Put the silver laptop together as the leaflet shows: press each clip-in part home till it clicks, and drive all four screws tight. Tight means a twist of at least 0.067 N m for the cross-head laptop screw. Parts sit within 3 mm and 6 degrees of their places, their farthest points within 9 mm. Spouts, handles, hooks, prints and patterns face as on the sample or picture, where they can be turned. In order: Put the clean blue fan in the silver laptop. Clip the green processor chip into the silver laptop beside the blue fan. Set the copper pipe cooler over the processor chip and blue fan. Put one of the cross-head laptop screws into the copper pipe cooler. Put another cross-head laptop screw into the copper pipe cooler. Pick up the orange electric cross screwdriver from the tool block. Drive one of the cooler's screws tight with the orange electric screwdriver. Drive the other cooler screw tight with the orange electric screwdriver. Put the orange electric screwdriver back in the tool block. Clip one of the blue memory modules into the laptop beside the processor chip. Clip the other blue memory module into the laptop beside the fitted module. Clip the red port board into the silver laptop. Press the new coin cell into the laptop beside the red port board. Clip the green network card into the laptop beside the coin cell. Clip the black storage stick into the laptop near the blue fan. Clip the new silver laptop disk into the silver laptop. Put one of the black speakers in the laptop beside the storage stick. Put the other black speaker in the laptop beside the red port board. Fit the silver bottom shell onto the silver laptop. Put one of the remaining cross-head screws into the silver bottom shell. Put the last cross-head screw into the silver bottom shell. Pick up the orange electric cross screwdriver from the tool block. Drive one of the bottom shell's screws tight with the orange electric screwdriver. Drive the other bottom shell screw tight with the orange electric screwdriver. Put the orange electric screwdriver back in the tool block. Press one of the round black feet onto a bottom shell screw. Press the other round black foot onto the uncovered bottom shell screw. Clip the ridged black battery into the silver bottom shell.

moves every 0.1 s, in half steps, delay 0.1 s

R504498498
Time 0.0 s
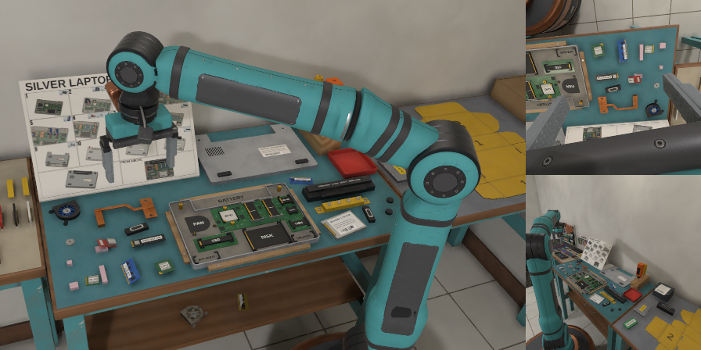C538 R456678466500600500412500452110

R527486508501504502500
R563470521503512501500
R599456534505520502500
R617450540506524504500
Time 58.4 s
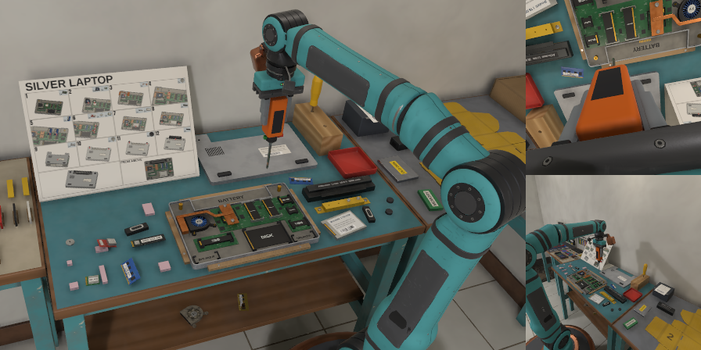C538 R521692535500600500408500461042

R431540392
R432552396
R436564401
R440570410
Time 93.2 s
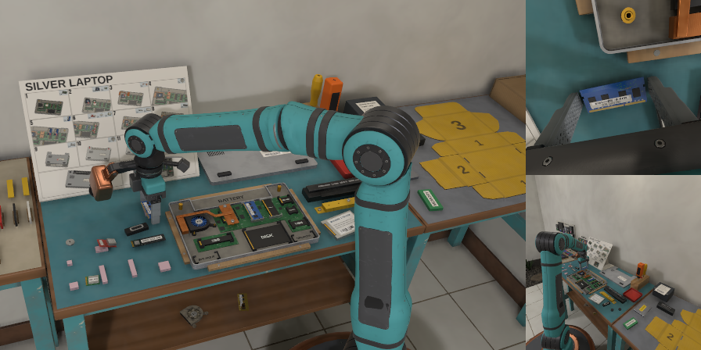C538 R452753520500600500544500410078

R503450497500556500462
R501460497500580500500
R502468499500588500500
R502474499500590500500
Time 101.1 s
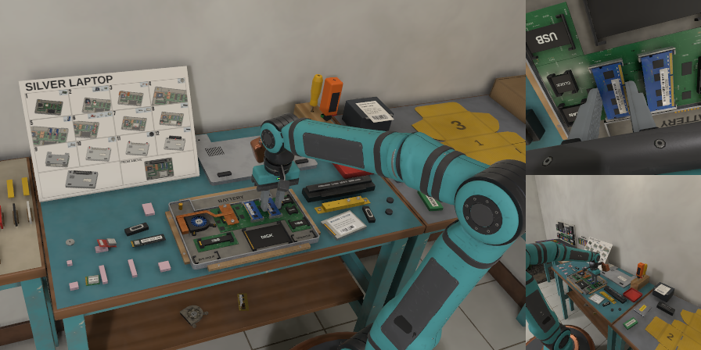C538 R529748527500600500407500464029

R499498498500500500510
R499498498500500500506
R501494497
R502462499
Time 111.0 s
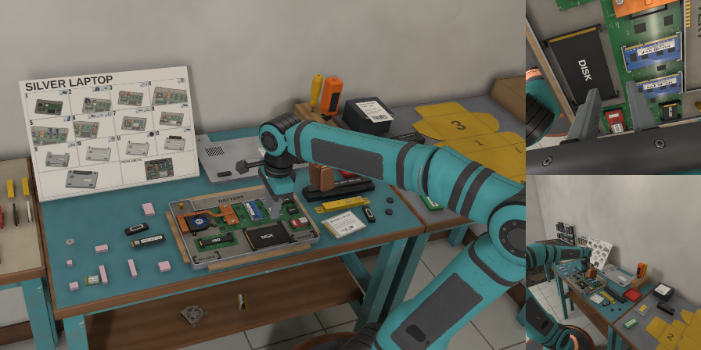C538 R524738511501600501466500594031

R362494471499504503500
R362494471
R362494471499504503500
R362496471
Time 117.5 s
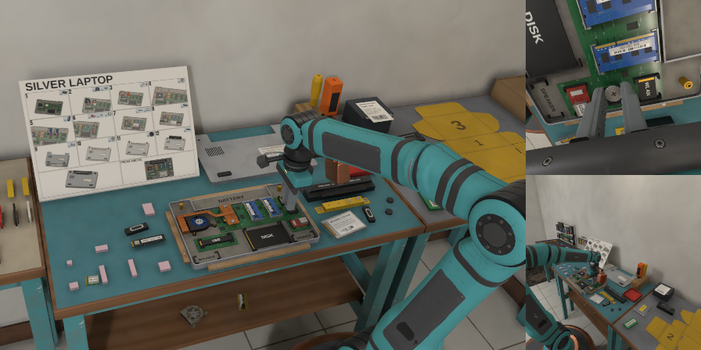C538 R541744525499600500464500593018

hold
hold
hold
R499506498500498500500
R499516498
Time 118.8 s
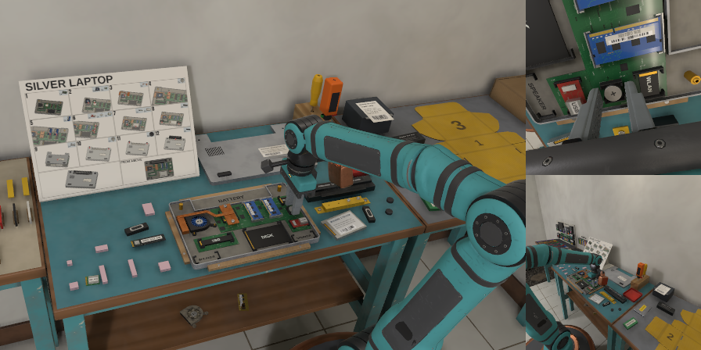C538 R543748526500600500464500593026

hold
R499492498
R499482498
R500478500
R502484499
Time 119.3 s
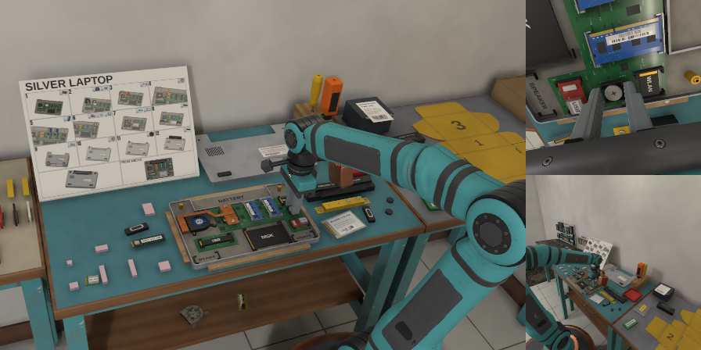C538 R543746526500600500464500593025

hold
hold
R502500499500500500475
hold
hold
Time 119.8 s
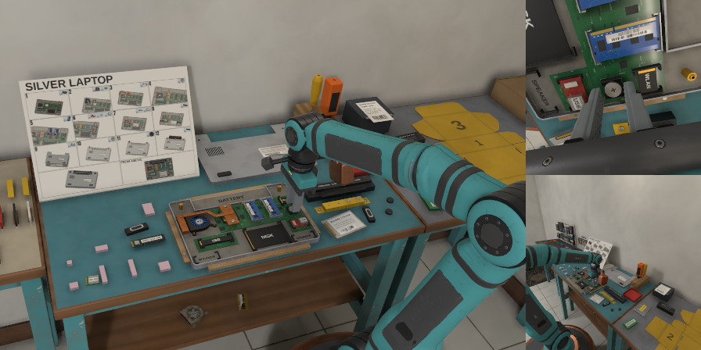C538 R543746526500600500464500593019

hold
R501502497
R501508497
R501524497
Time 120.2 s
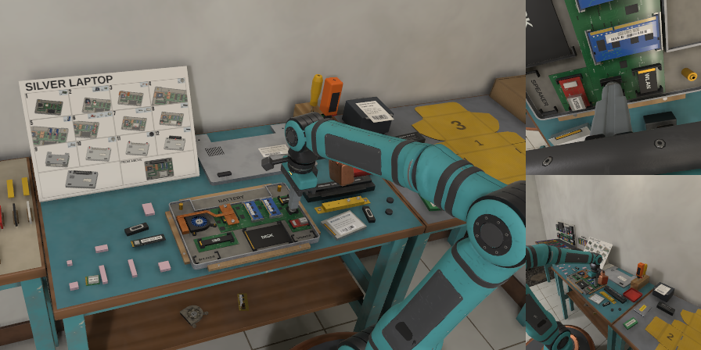C538 R543746526500600500464500593000

R500542500
R500546500
hold
hold
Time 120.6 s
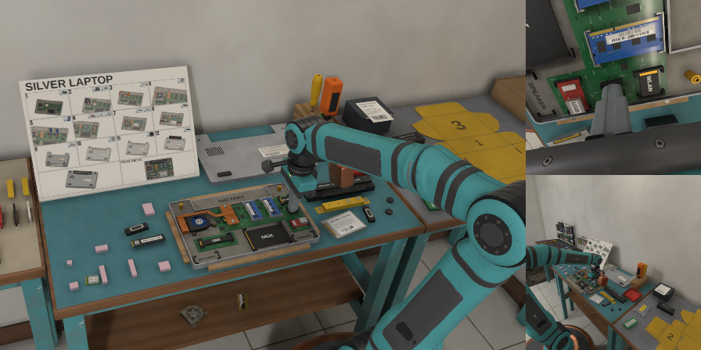C538 R543748526500600501464499593000

R502544499
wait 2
R502522499
R500498500
R500468500
R494444496
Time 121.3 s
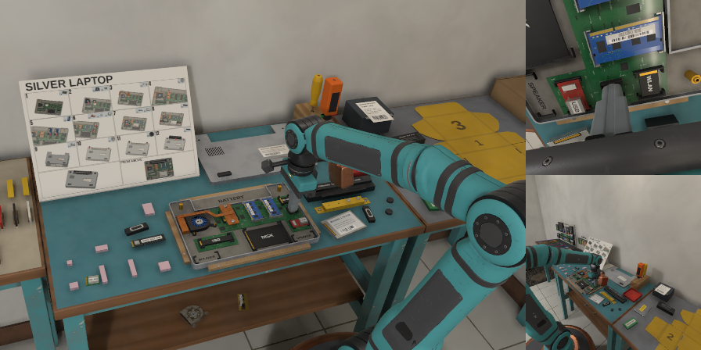C538 R543747526500600500464500593000

R461440475500502500500
R423458450500502500535
R391478433500504500500
R378486428
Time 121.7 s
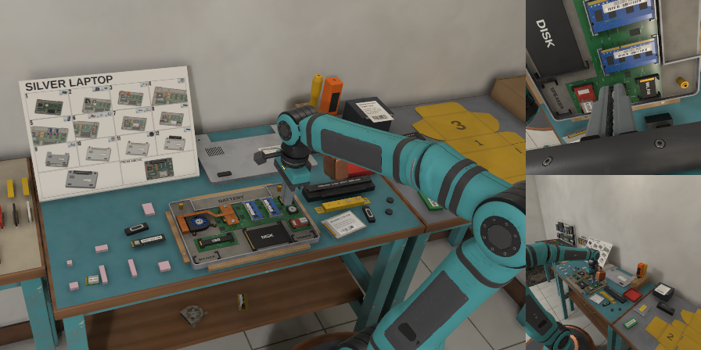C538 R533739521501600500465500594026

R376488427501504502500
R376490427
R377492426499504503500
R376492427
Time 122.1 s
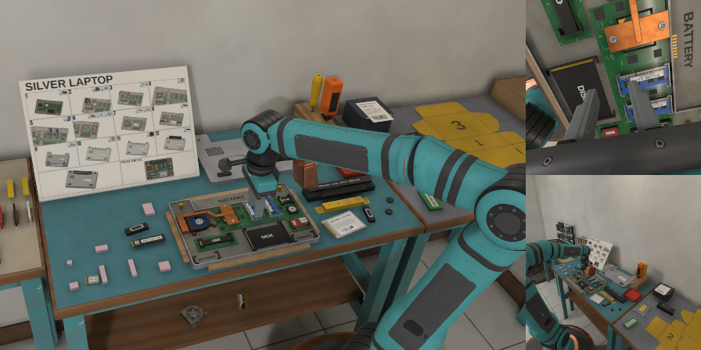C538 R515738510501600501467500594035

R375492425
R375494425499502503500
R375494425498504501500
R376496427
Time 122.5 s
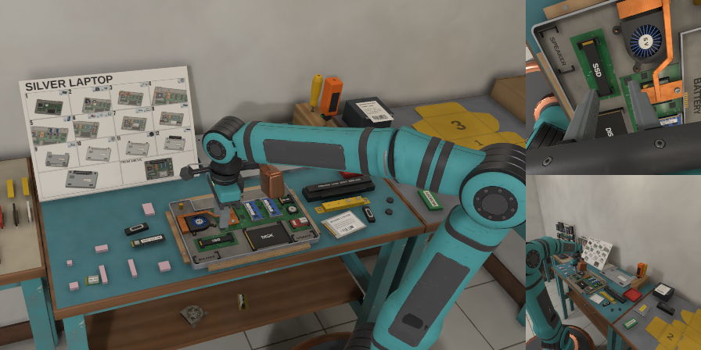C538 R494737498501600501468500595035

R376496427498504501500
R376498427499504503500
R376500427499504503500
R376502427
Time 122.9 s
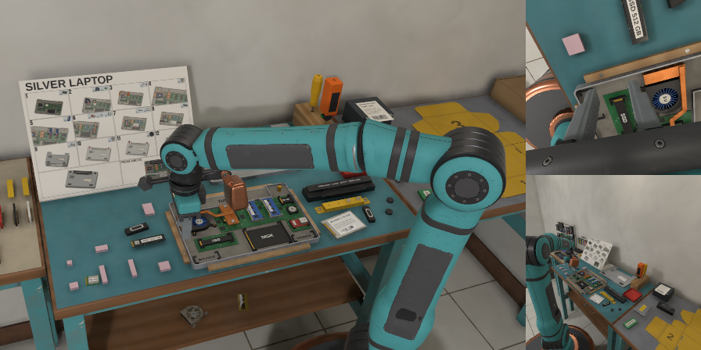C538 R470737485501600501471500596035

R376504427498504501500
R377506426
R377510426499504503500
R378514428
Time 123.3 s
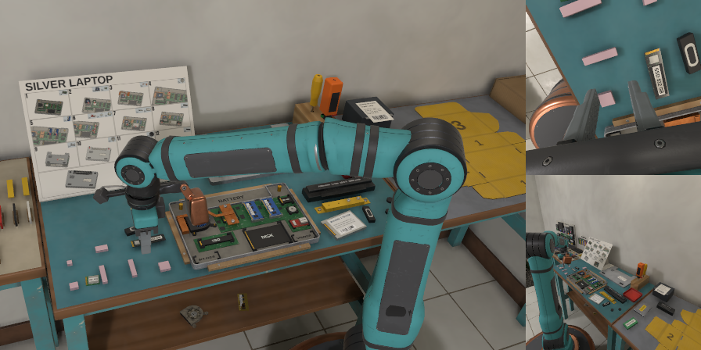C538 R452738474501600500472500596035

R378520428499504503500
R384522432
R419518452
R457508475
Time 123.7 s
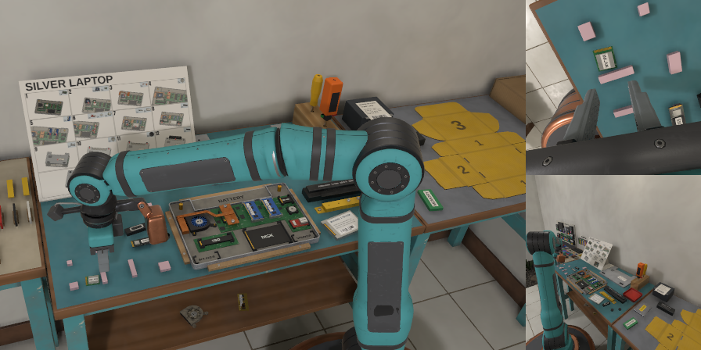C538 R432742463501600500474500597035

hold
hold
hold
hold
R500526500
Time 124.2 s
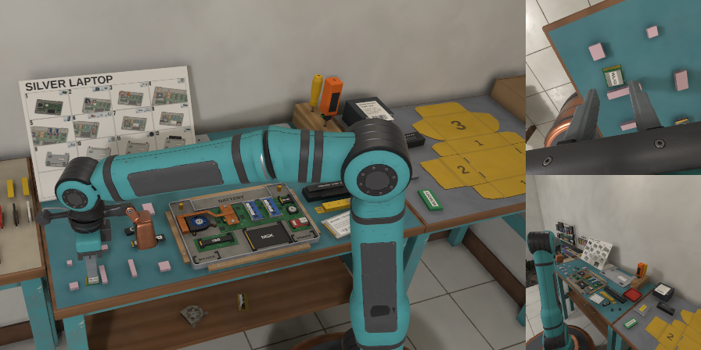C538 R429742461500600500474500597035

R497550499
R497560499
R497548499
R502526499
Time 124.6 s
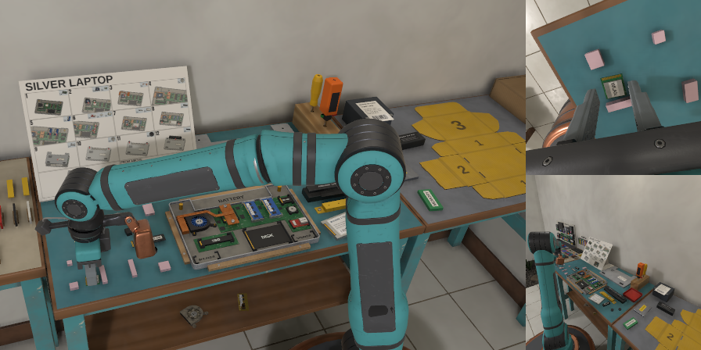C538 R428750461500600500474500597035

R502512499
hold
R503500501
R503500501500500500476
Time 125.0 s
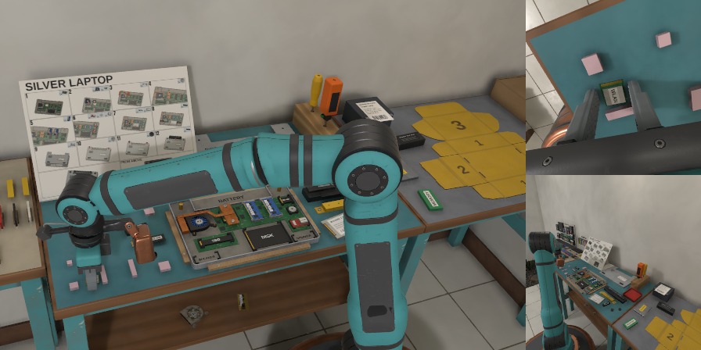C538 R428753461500600500474500597035

hold
hold
hold
R504492498
R504462498
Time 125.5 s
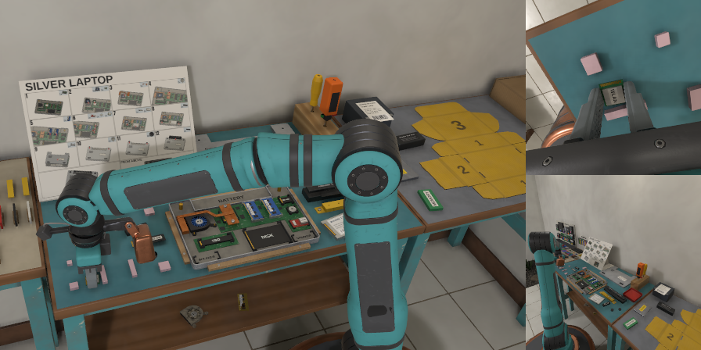C538 R428753461500600500474500597026

R510430502
R541426526
R578448552500498500500
R608474571500496500500
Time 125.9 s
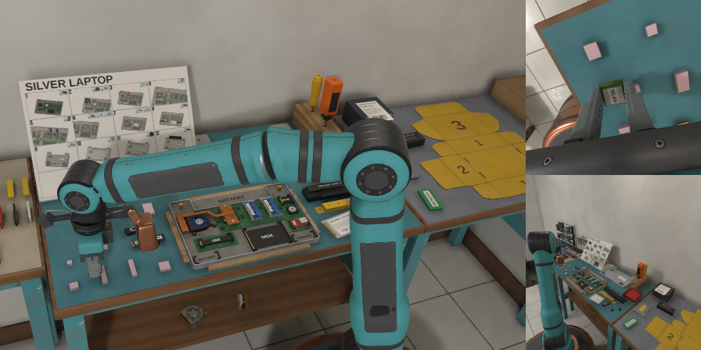C538 R433743465500600500474500597026

R620482579
R623486580502496499500
R623488580
R624490582502496499500
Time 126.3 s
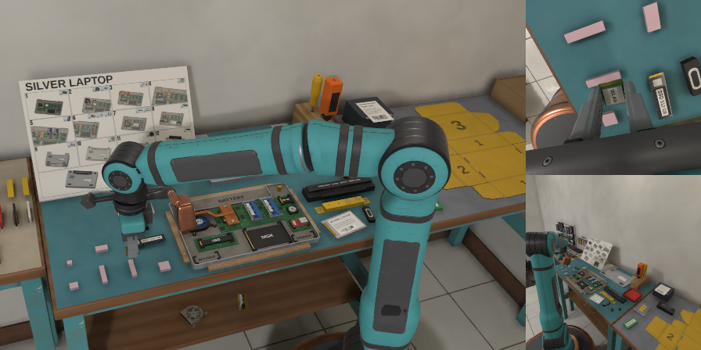C538 R450741476500600499472501596026

R624490582
R624490582502496499500
R624492582
R624494582502496499500
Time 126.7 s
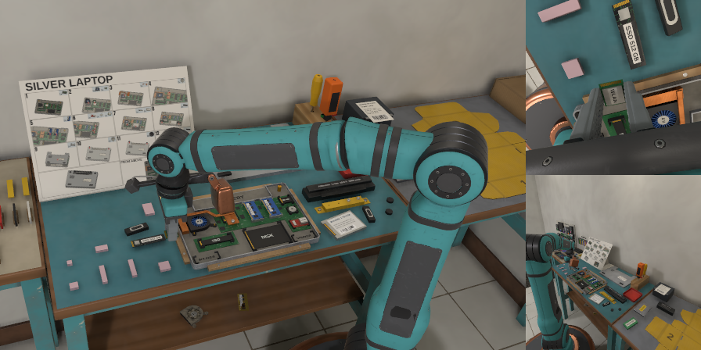C538 R473740492500600499470500595026

R624496582
R624496582502496499500
R624496582
R624500582501496497500
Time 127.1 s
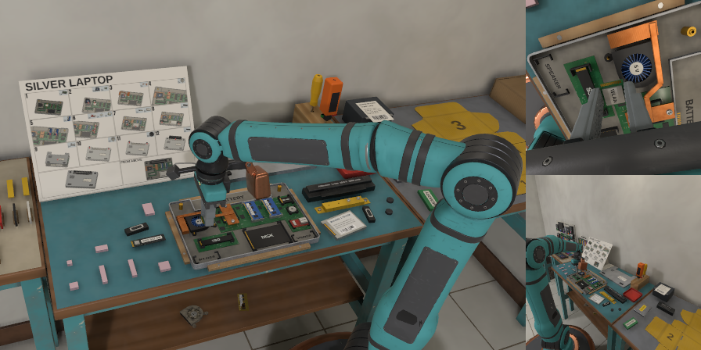C538 R491739503499600499468500595026

R624502582
R622506583501496497500
R622506583
R621510581502496499500
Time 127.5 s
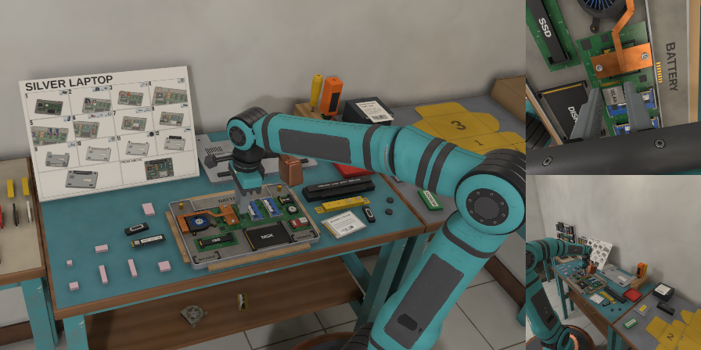C538 R511740517500600499466501594026

R621514581
R621520581
R615524577504498498500
R584518556
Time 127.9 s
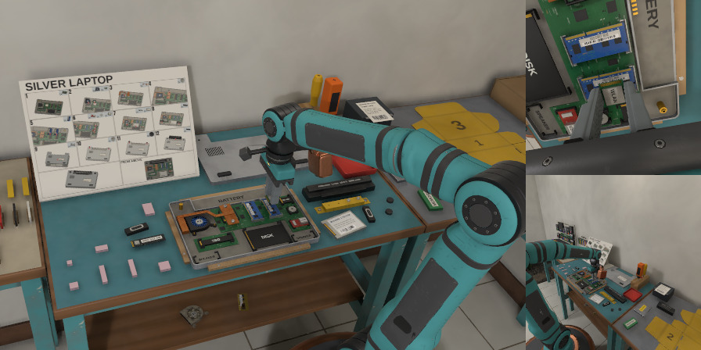C538 R531743530499600499465501594026

R547510530503498497500
hold
R503498501
R499498498500500500500
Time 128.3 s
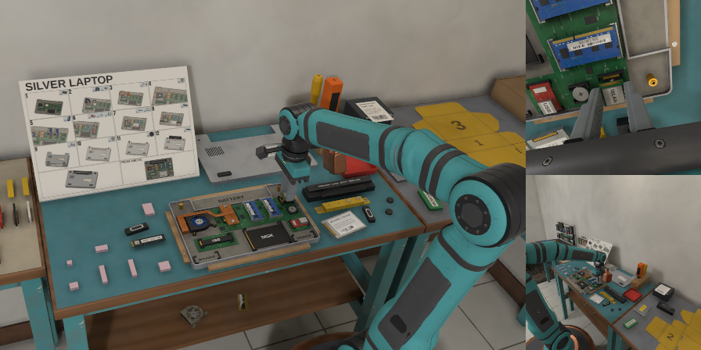C538 R539745536500600500464500593026

hold
R499504498
R499512498
R499520498
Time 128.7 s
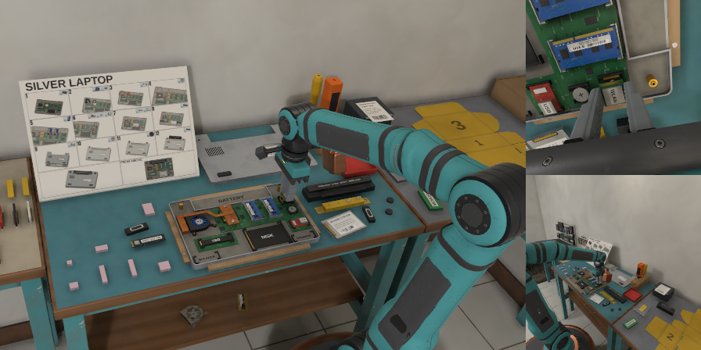C538 R539745536500600500464500593026

R499520498
R500520500
R500524500
R500526500
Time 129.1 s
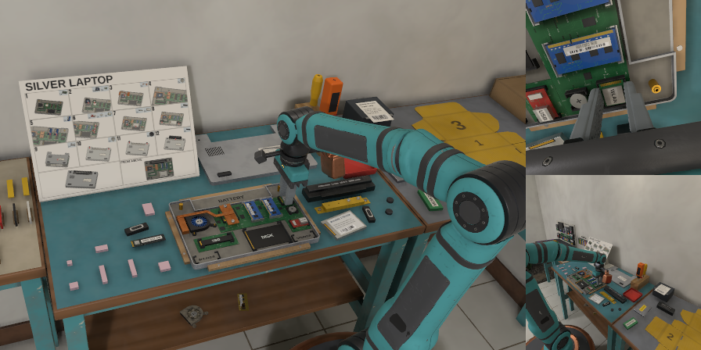C538 R539748536500600500464500593026

R500528500
R500518500
R502502499
R502496499
R502494499
